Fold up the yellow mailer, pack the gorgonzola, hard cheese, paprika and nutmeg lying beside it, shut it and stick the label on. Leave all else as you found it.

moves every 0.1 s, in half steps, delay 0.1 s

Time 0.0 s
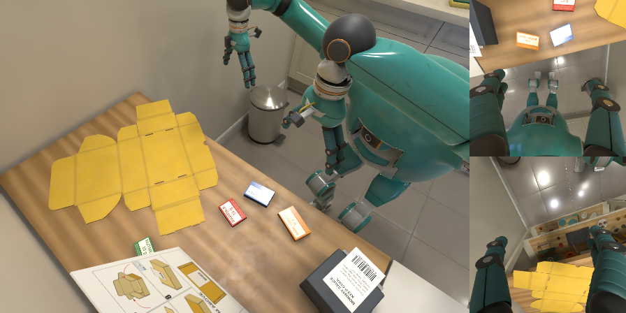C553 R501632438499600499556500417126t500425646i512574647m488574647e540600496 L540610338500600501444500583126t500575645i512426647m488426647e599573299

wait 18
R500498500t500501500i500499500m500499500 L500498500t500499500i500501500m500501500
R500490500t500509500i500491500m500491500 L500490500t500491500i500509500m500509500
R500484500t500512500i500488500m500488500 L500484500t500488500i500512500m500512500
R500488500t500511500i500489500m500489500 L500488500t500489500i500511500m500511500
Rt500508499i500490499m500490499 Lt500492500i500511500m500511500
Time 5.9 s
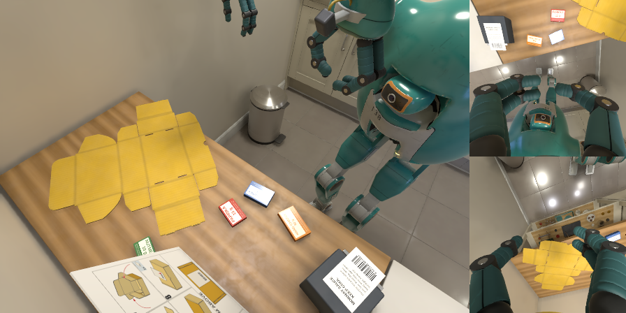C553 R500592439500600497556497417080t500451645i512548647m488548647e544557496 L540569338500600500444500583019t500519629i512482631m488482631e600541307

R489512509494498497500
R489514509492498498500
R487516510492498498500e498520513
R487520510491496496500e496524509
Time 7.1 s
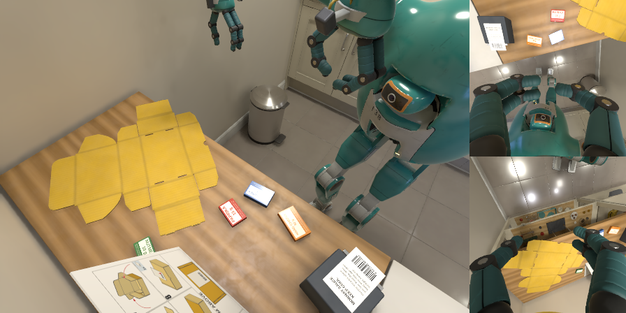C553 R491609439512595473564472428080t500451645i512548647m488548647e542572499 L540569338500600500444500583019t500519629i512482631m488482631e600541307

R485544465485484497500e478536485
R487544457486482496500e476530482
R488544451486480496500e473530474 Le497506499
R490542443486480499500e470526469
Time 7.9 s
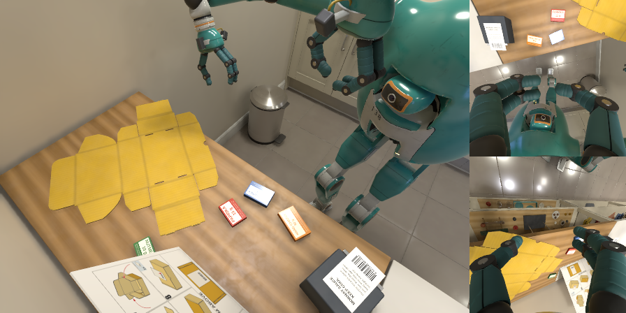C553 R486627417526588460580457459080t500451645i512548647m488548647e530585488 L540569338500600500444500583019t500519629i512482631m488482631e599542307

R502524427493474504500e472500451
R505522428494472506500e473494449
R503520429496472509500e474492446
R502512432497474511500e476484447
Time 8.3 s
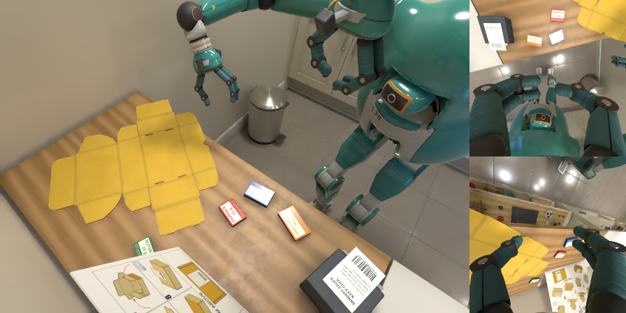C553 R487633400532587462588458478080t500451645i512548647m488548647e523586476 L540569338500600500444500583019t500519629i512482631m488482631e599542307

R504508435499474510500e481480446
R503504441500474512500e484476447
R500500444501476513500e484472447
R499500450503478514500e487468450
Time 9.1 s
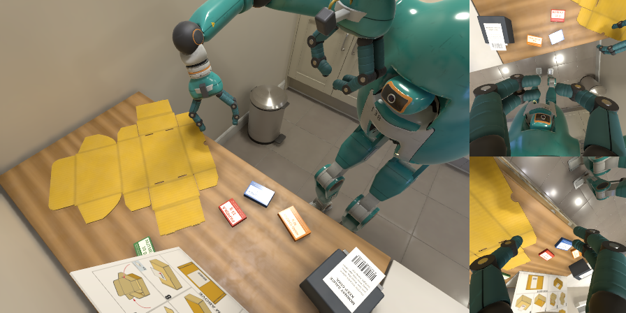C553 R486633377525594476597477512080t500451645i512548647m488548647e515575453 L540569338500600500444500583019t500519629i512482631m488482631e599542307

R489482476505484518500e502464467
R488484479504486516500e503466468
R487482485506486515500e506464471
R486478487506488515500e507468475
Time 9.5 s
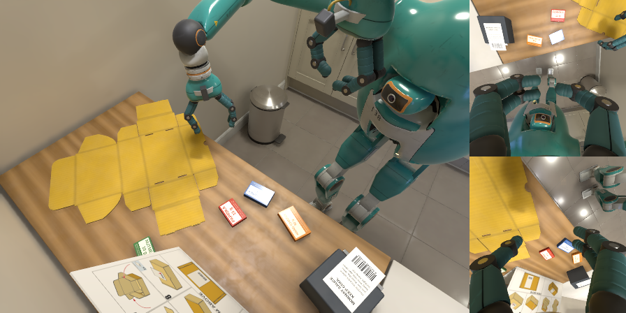C553 R483630372516597482597488523080t500451645i512548647m488548647e516566445 L540569338500600500444500583019t500519629i512482631m488482631e599542307

R487480489505490513500e508472482
R487486494504492511500e507474484
R487482494503492510500e509474488
R491486496502494508500e506482490
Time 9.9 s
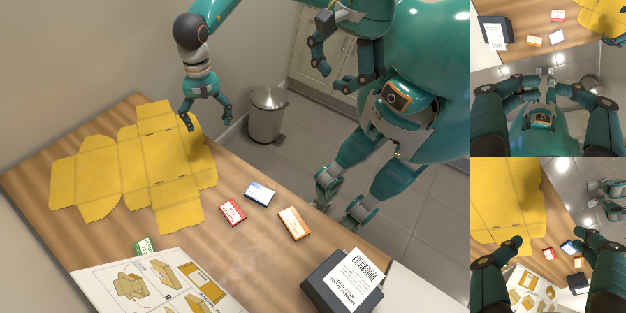C553 R480626371508599487595496530080t500451645i512548647m488548647e517560440 L540569338500600500444500583019t500519629i512482631m488482631e599542307

R494488497501496506500e504484491
R496492498502498503500
R497496499
R497498499501500502500
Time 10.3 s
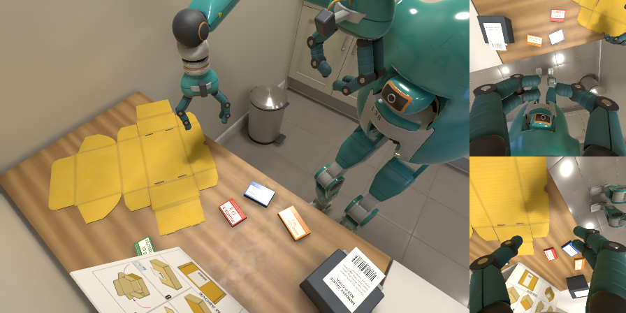C553 R479623370505599488594499533080t500451645i512548647m488548647e518557438 L540569338500600500444500583019t500519629i512482631m488482631e599542307

hold
hold
hold
B501499500
B505495500
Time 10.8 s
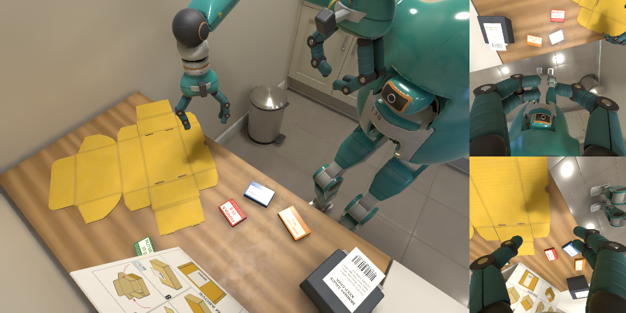C553 R479623370504599489594500533080t500451645i512548647m488548647e518556438 L540569338500600500444500583019t500519629i512482631m488482631e599542307

B511488500
B517482501
B522477501
B527473500
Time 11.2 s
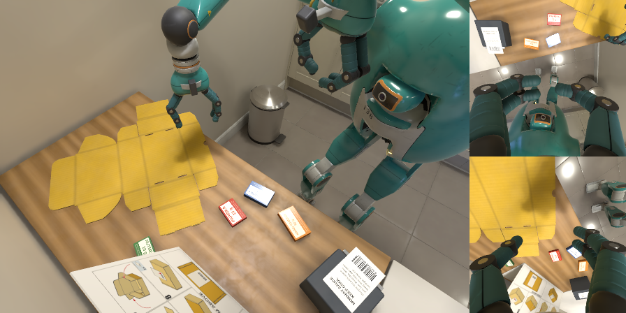C553 R471623371504599489594500533080t500451645i512548647m488548647e512556439 L532569339500600500443499582019t500519629i512482631m488482631e594542308

B530470500
B532467501
B533466501
R498500501 B533465501
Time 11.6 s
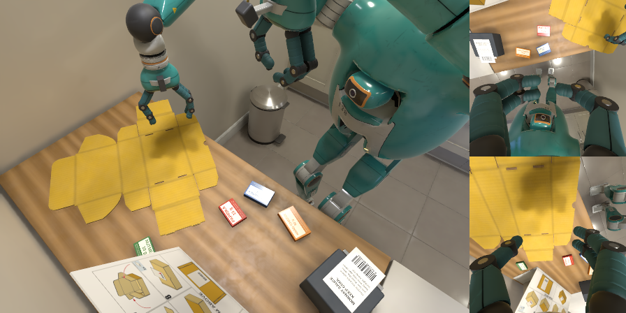C553 R449623375504599489594500533080t500451645i512548647m488548647e489556443 L511569343500600500443500582019t500519629i512482631m488482631e570542312

B533466501
B532467501
B529470501
B525474501
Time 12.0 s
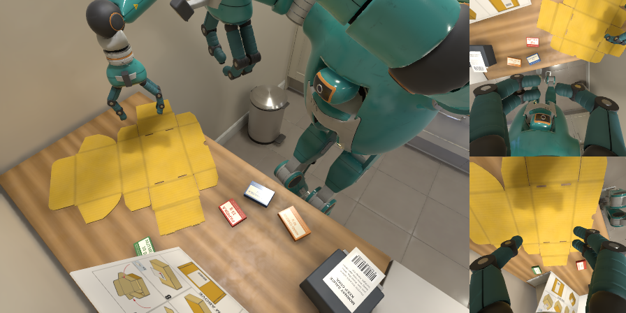C553 R431623379504599489594500533080t500451645i512548647m488548647e473556446 L493569347500600500443500582019t500519629i512482631m488482631e555542316

B521478500
B517483500
B511489500
B505495500
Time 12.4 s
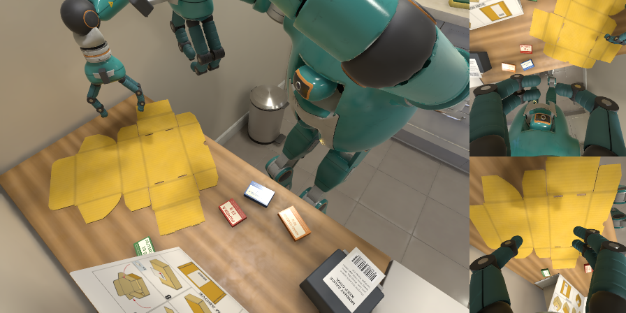C553 R419623381504599489594500533080t500451645i512548647m488548647e459556449 L480569349500600500443500582019t500519629i512482631m488482631e542542318

hold
hold
hold
hold
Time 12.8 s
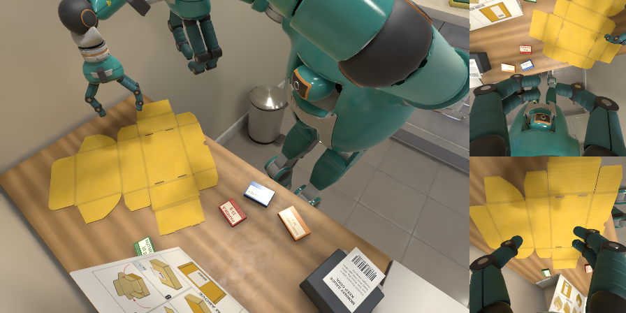C553 R419623381504599489594500533080t500451645i512548647m488548647e458556449 L480568349500600500443500582019t500519629i512482631m488482631e540542319

R506546515 L473546485496504509500e511502482
R513588527 L450590469492510518500e514510469
R499604510 L443608461491512521500e506532462
R481594483 L441606462492512523500e500546461
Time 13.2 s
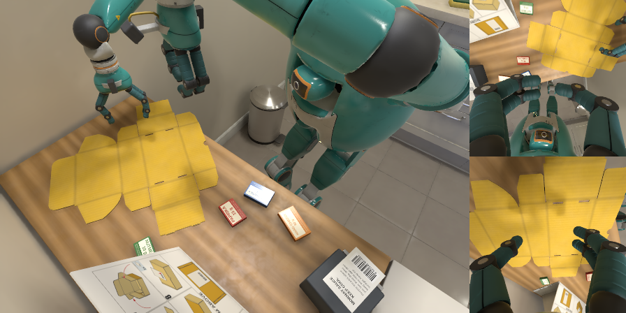C553 R420636384504599489594500533080t500451645i512548647m488548647e457559452 L473581345491600497447498585020t500519629i512482631m488482631e541543315

R485560481e496530472 L440608460492512523500e494560462
R495516491e498510492 L443604461492512523500e495564468
Re501500502 L445606465492512523500
L443604466492512523500
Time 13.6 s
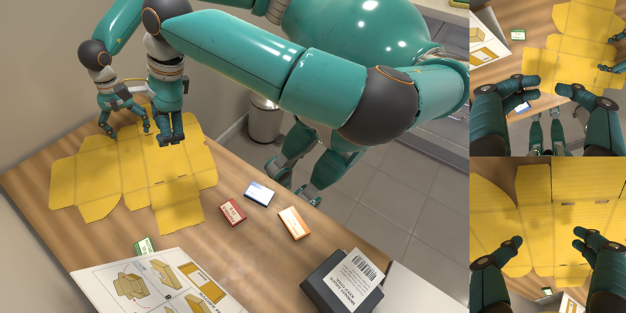C553 R417646381504599489594500533080t500451645i512548647m488548647e455566447 L460605336475596492455495589020t500519629i512482631m488482631e540555308

R500502500 L441608462492512523500
L441608462492510523500
L441608462492510526500
L442608459492512523500
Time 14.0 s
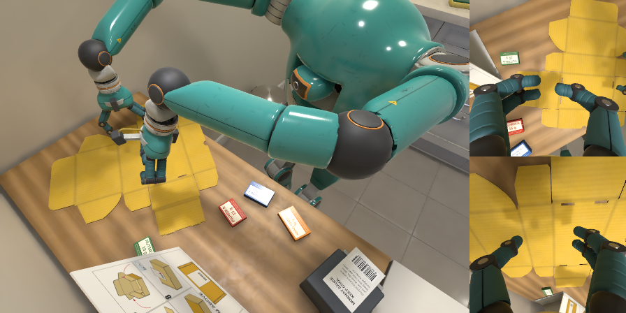C553 R417646381504599489594500533080t500451645i512548647m488548647e455566447 L445631327456589489465494594020t500519629i512482631m488482631e538573304

L445606453494508517500
L450596453497504511500
L470560469499502505500
L490520490
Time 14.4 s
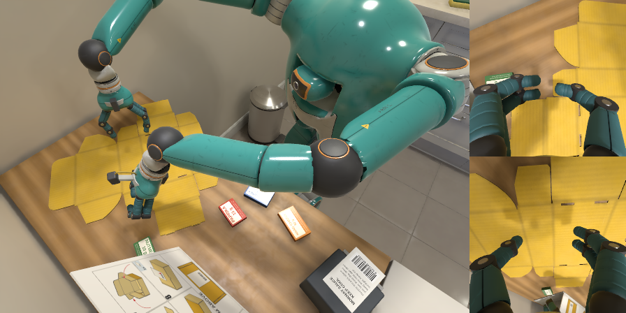C553 R417646381504599489594500533080t500451645i512548647m488548647e455566447 L435651318449585489470494595020t500519629i512482631m488482631e536586306

hold
hold
R498526501 L502522499
R498548501500498500500 L504544500
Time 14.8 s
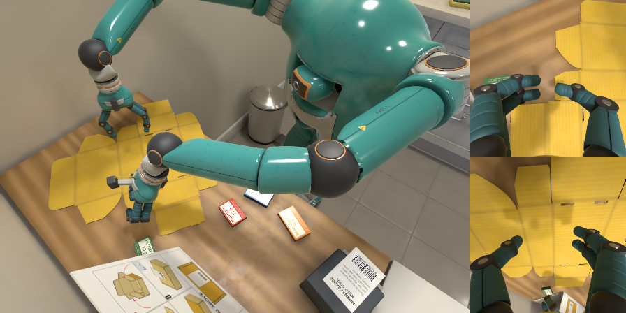C553 R417646381504599489594500533080t500451645i512548647m488548647e455566447 L435651318448585489470494595020t500519629i512482631m488482631e536587306

R498558501 L507552500500498500500
R500552500 L505546501
R500542500 L505538501
R498532501 L504528500
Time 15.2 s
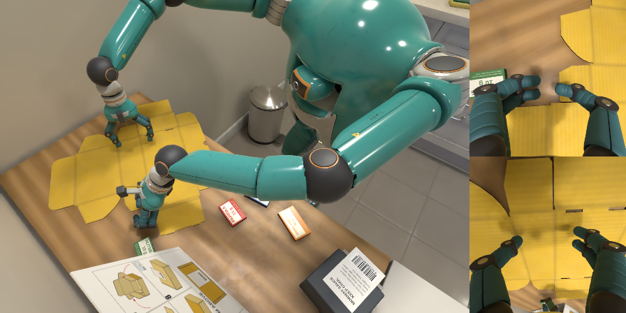C553 R417658382505599489594500534080t500451645i512548647m488548647e454572446 L436662319448585488469494595020t500519629i512482631m488482631e536592307

R497526499498498501500 L502520499
R500520500 L502518499
R501520502500500500500 L501512502
Ri500498501 L501510502
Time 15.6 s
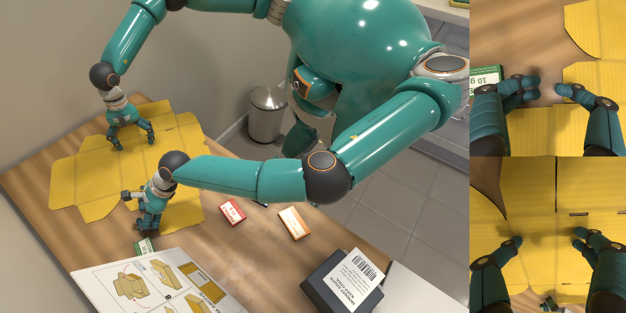C553 R417661382505599488594500535081t500451645i512549646m488548647e454575445 L437665318448584488469494595019t500519629i512482631m488483630e536595307

hold
hold
R501512502 L510506506
R501506502i500498502 L522502510500498500500m500498502
R500506500498494501500i500498502 L532502512500492500500
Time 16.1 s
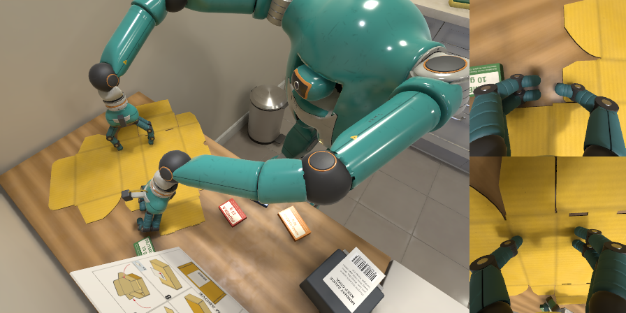C553 R417661382505599489594499535081t500450645i512549646m488548647e454575444 L438665319448585488469494595019t500519629i512482631m488483629e536594307

R500506500498486501500t500501501 L537502513501486502500
R498506501499482503500t500501500 L537502516500482500500m500498502
R499506503499482503500i500497501 L536504519502482499500m500498502
R498508504498484501500i500496501 L534504520502482499500
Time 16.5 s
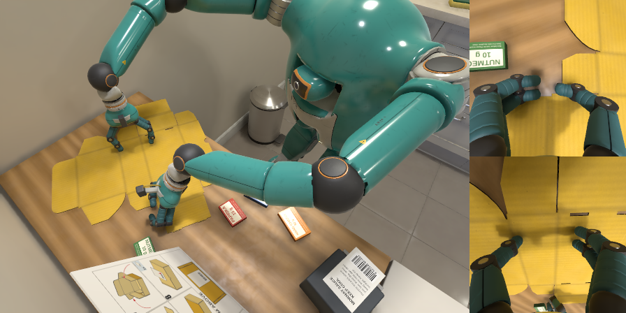C553 R417661381506599489590499543081t500451646i512550647m488548647e454576444 L445665322449584483461495592020t500519629i512482631m488482630e539593303

R497508502498484501500i500495501 L534504520502482499500
R497508502499482503500 L535504521500484500500
R497508502499482503500 L534506522500484500500e500496500
R498508501498482501500i500493500 L532506523502482499500
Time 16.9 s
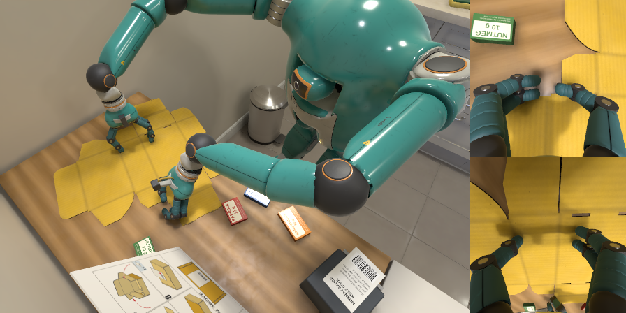C553 R417661381508599490584499555081t500451645i512551647m488548647e454577443 L453665326451584476449494586020t500519629i512482631m488482631e540592301

R498508501498482501500 L533506525502482499500
R497508502498482504500i500493500 L532506528500482500500
R497506502498482504500 L530506529499482498500
R497506502498482501500 L530506529501482497500
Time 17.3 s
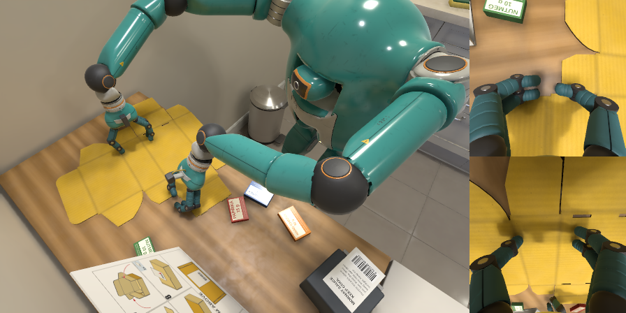C553 R417661381509599491577499564080t500451645i512549646m488548647e454577443 L459665330454584471439494579020t500519629i512482631m488481631e540592302

R498508501498482501500i500495501 L529506530502482499500m500500501
R498506501498482501500 L527506531500482500500
R498506501498484501500 L524506530500484500500
R498508501498490501500 L515506519
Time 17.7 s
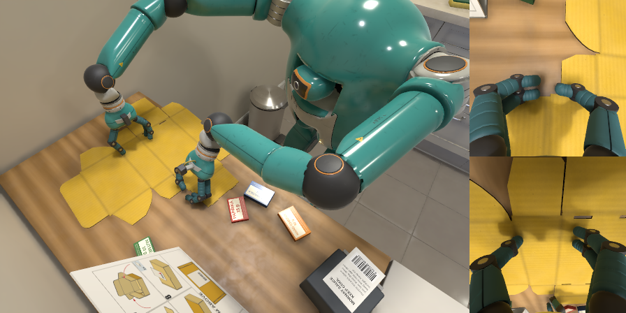C553 R417661382510599492568499574079t500451645i512547647m488548647e454578442 L465665336459584465429494570020t500519629i512482631m488482631e537593305

L507506508502496499500
hold
Ri500496500 Lm500499501
R496500500 L499498503
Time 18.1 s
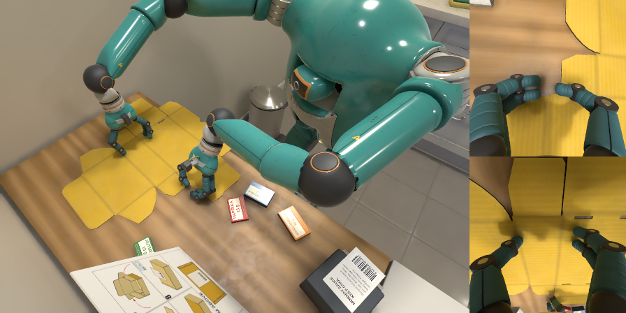C553 R417661382510599493565499576079t500451645i512547647m488548647e454578442 L467665338460584464426494567019t500519629i512482631m488483631e537594306

R491464492498502501500i500497500 L494462497503498501500
R495428480 L488424495505492504500t500504500i500496500m500494500
R533452469498504501500i500502500 L495434519512478509500t500512500i500487500m500487499
R568502466500506500500i500503500e504478502 L506470550523464512500t500512500i500488500
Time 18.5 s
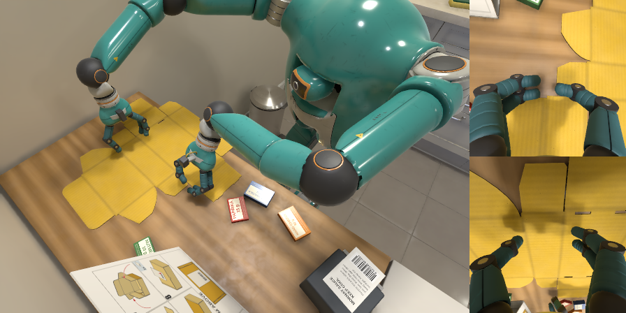C553 R416653380510599492565500576078t500451645i512544647m488548647e454575442 L466657338460585464424492565021t500520629i512482631m488481632e537589305

R550518478500504500500i500503500e502488499 L509494568527458515500
R517506493 L508500574525456516500m500497500e479520535
L509506576527456515500
Ri500501500 L511508575528456516500
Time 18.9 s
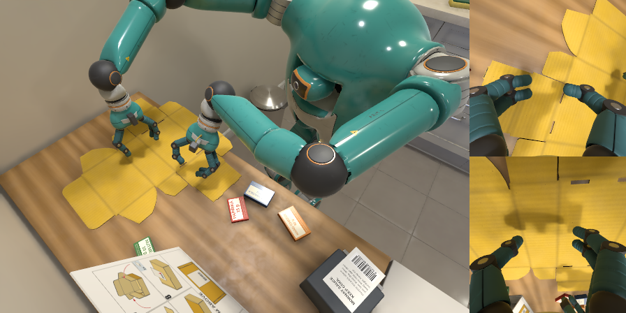C553 R426654375509599492567500574079t500451645i512547647m488548647e455572441 L468653351461587468411474537044t500531629i512470631m488470631e533592310

L512508574528458516500
L511506575526458517500
L511506575525456516500
L511506575527456515500
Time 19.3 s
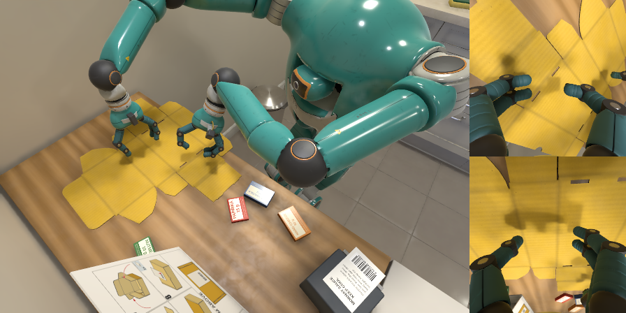C553 R426654375509599492567500574079t500451645i512548647m488548647e455572441 L470654368460588473409458499045t500532629i512470631m488469631e530599319

L510508573528458516500
L510508573528458516500e487522546
L512506574528456516500e485508550
L511506575526456517500e486502552
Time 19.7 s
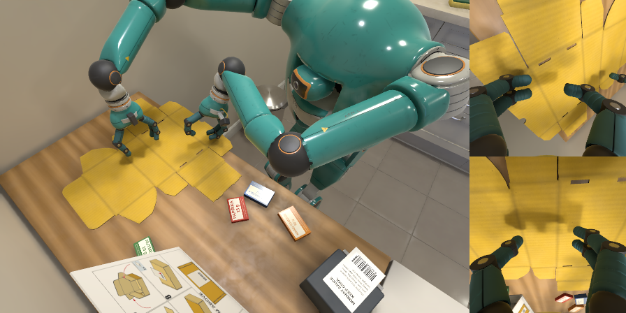C553 R426654375509599492567500574079t500451645i512548647m488548647e455572441 L472656384458588478421452461045t500532629i512470631m488469631e527606330

L511506575526458517500e487502554
L509506568526460513500e489502550
L508504542516476507500e495500531
L503502514506492503500
